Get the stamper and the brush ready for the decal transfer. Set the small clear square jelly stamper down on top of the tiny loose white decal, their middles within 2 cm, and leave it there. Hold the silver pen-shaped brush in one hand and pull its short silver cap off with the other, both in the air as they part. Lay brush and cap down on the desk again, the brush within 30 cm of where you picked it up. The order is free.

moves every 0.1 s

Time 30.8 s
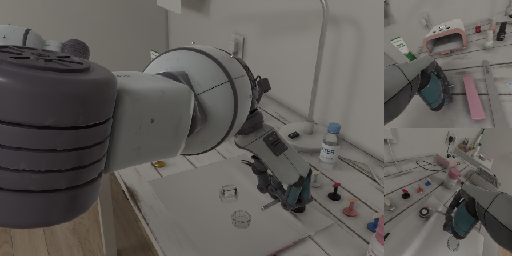C526 R545616401507599515565507424000t524546633i528566636m509556579e471532316 L451630527516598486433501426000t524454633i527432635m508444579e313559491

R524506484499519496500
R524505484498519496500
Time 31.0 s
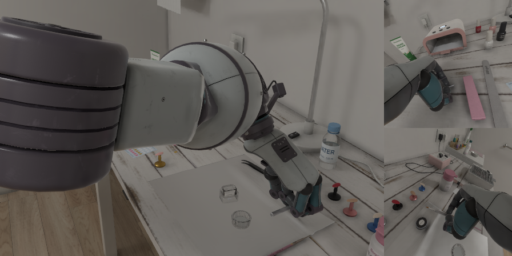C526 R550618398512598514554505416000t524546633i528566636m509556579e474526321 L451630527516598487433501426000t524454633i527432635m508444579e313559491

R524504485498519496500
R523504486498519497500
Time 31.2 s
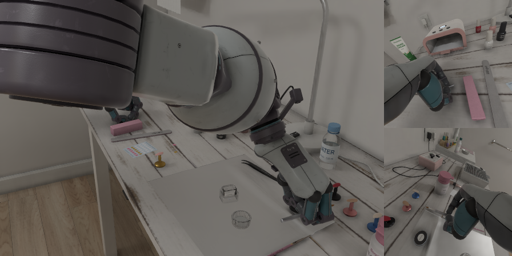C526 R555619394517598511542503409000t524546633i528566636m509556579e477513330 L451630527516598487433501426000t524454633i527432635m508444579e313559491

R522505487499519497500
R519512489499515498500 L500507499
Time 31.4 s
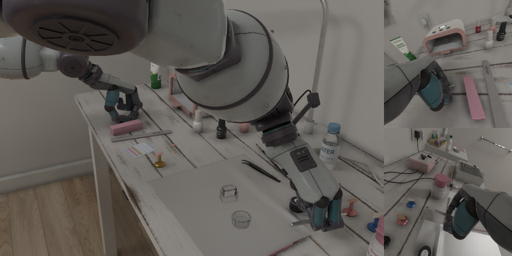C526 R560620390521598507528501404000t524546633i528566636m509556579e478506340 L451630527516598486433501426000t524454633i527432635m508444579e313559491

R515519491499511498500
R509522495499506499500
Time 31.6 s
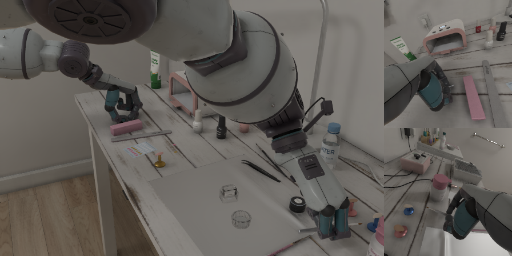C526 R563624388523597505520501402000t524546633i528566636m509556579e479506348 L451630527516598487433501426000t524454633i527432635m508444579e313559491

R504521499
R501518500
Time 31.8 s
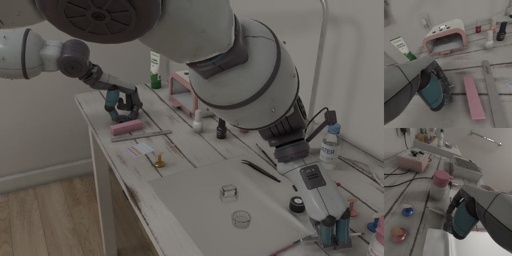C526 R564628388523597504518500402000t524546633i528566636m509556579e480507352 L451630527516598486433501426000t524454633i527432635m508444579e313559491

R500514501
R500509500
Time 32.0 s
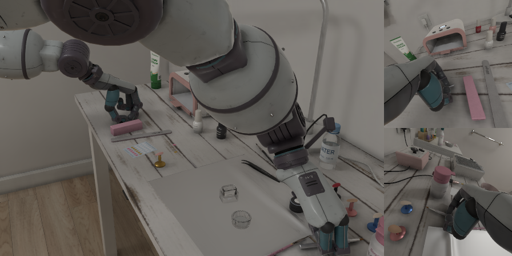C526 R564631388523597504518500402000t524546633i528566636m509556579e480508355 L451630527516598487433501426000t524454633i527432635m508444579e313559491

hold
hold
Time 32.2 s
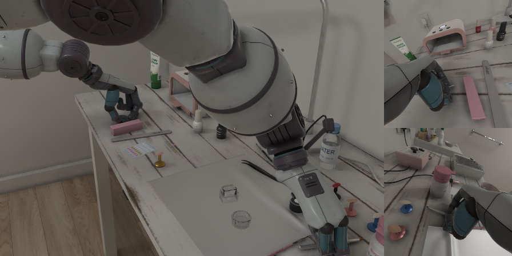C526 R564631388523597504518500402000t525546633i528566636m509556579e480508355 L451630527516598487433501426000t524454633i527432635m508444579e313559491

R501502501t500506497i501493496 L500503500t501494498i501507496
R501500501t500501499i500498499 L500499500t500498499i500502499
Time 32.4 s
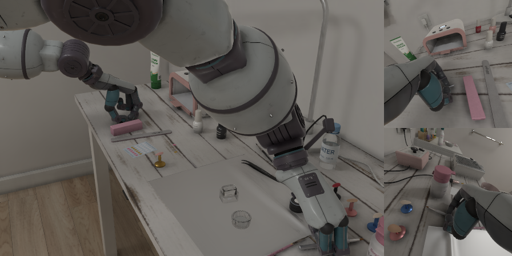C526 R564631388523597504518500402000t524546633i528566636m509556579e480508355 L451630527516598486433501426000t524454633i527432635m508444579e313559491

R500499500t500499500i500501500 L500499500t500501500i500499500
hold
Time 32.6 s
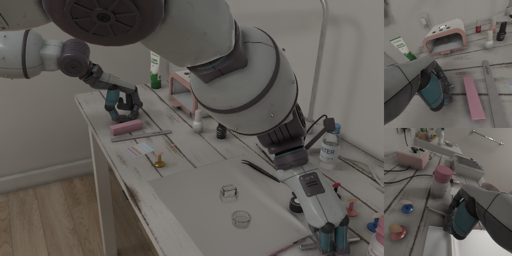C526 R565631388523597504518500402000t524545633i528566636m509556579e480507354 L451630527516598486433500426000t524454633i527432636m508444579e313559491

Rt500499500i500501500 Lt500502500i500499500
R500499500t500499500i500502500 L500499499i500498500
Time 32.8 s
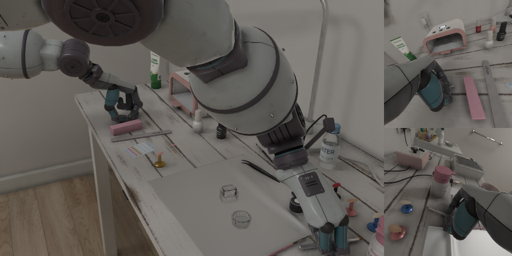C526 R564631388523597504518500402000t524544633i528567636m509556579e480507354 L451630527516598486433500426000t524455633i527431635m508444579e313559491

R501496500t500496500i499504500 L500496500t500505500i499493500m500501506
R500491500t500493500i499510500m500499505 L500490500t500508500i499490500m500500507
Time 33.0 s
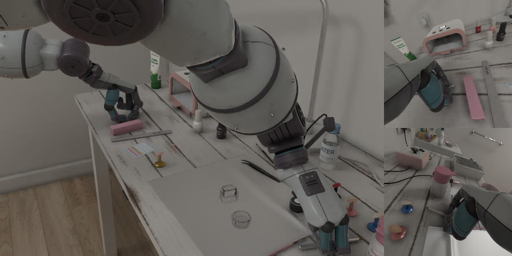C526 R565630388523597504518500402000t524543633i527569636m509556579e480507354 L451629527516598486433500426000t524457633i527429635m508444580e312559492

R500484500t500490501i499512500m500500507 L500483500t500511501i498489500m500500507
R500477499t500489501i499512500m500500507 L500476499t500511501i498489500m500500507e498486507
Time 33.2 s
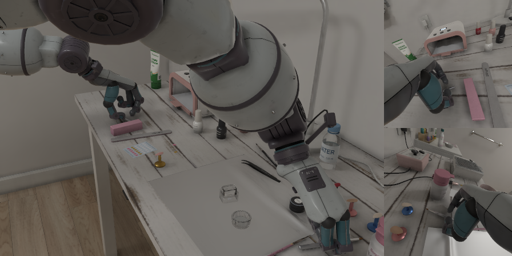C526 R565627388523597504518500402008t524538633i527576636m509555583e479506351 L451626527516598486433500426010t524463633i526421635m508444586e312558492

R500467499t500490500i499510499m500500507 L499467500t500509502i499492500m500501506e497481509
R500460499t500494500i499506500m500500506e497506464 L499459500t500504500m500501505e496479510
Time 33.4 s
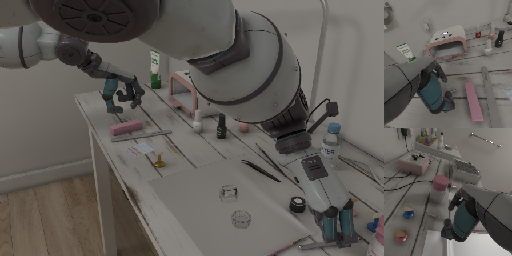C526 R564620388523597504518500402018t524531633i526583635m509555587e479505346 L451620526516598487433501426019t524470634i525415635m508445590e311554494

R500458499t500498500m500499506e496513463 L499459500t500500499e497480509
R500464498t500501500e496513471 L500463500t500499499
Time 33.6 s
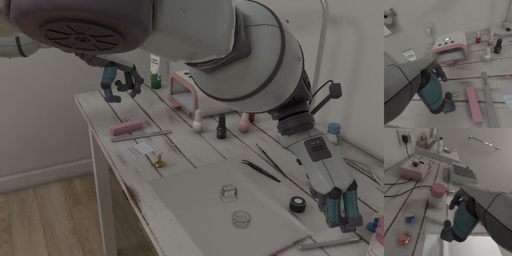C526 R564611388523597504518500402022t524528633i525586635m509555591e478508338 L451611527516598487433501425021t524471634i525414635m508446592e310549496

R501474500e497508483 L501473500
R500485500 L501485500
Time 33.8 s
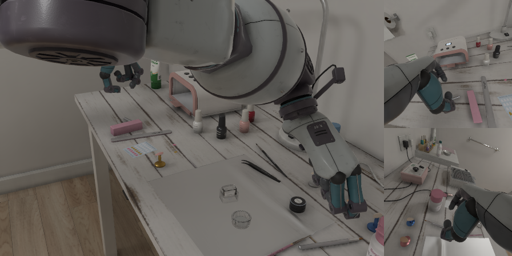C526 R564605388523597505518501402020t524530633i525586635m509554593e477510333 L451604526516598487433501425020t524470633i525414635m508446592e310546498

R500493500 L500494501
L500497501
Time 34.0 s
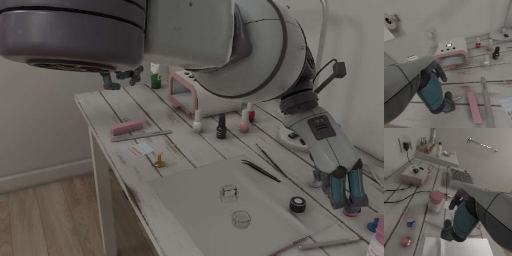C526 R564603388523597505518500402020t524530633i525586635m509554593e477511332 L451603527516598486433500425020t524470633i525414635m508446593e310545498

R500500500
hold
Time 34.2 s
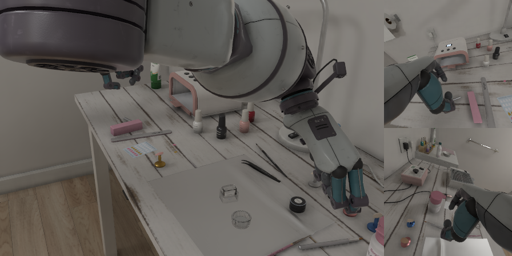C526 R564603388523597504518500402020t524530633i525586635m509554593e477511332 L451602527516598486433500425020t524470633i525414635m508446593e310545498

R500500500
hold
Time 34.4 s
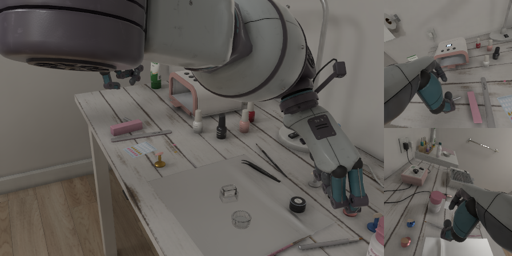C526 R564603388523597504518500402020t524530633i525586635m509554593e477511332 L451602527516598486433500426020t524470633i525414635m508446593e310545498

hold
hold
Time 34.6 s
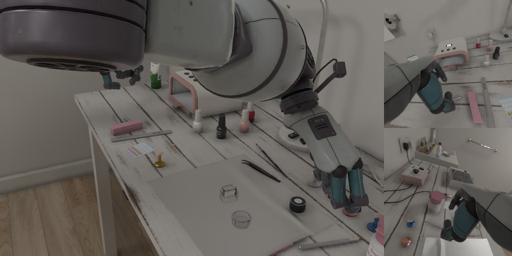C526 R564603388523597504518500402020t524530633i525586635m509554593e477511332 L451603527516598486433500426020t524470633i525414635m508446593e310545498

hold
hold
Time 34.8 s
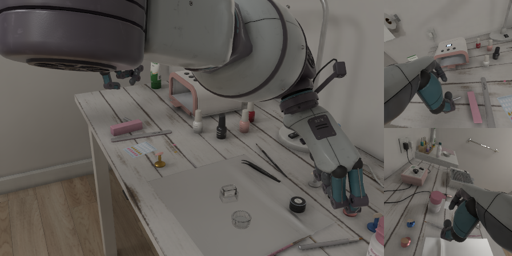C526 R564603388523597504518500402020t524530633i525586635m509554593e477511332 L451602527516598486433500426020t524470633i525414635m508446593e310545498

hold
hold
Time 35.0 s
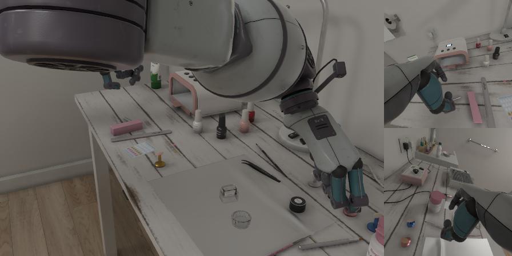C526 R564603388523597504518500402020t524530633i525586635m509554593e477511332 L451603527516598486433500426020t524470633i525414635m508446593e310545498

hold
hold
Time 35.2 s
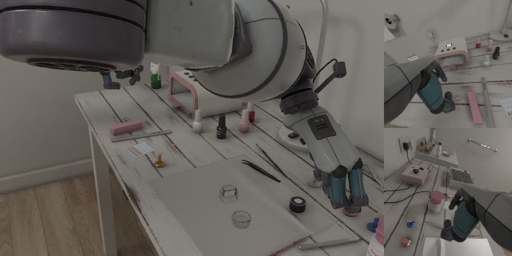C526 R564603388523597504518500402020t524530633i525586635m509554593e477511332 L451603527516598486433500426020t524470633i525414635m508446593e310545498

hold
hold
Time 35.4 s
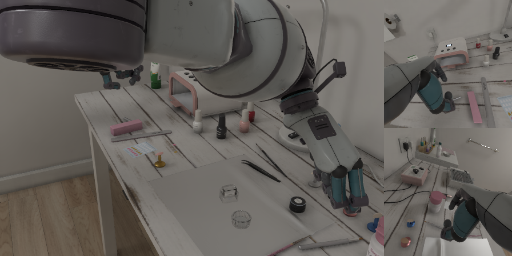C526 R564603388523597504518500402020t524530633i525586635m509554593e477511332 L451603527516598486433500426020t524470633i525414635m508446593e310545498

done
